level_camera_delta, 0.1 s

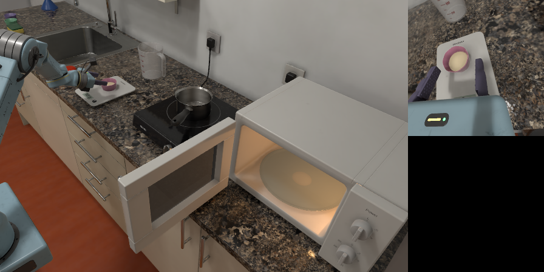R -389 664 1151, 67 45 59, 64 5 -77, 72. Base. Camera 751, 3 63 78, 100 -5 0

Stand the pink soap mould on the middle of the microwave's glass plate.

R486511509497491497500
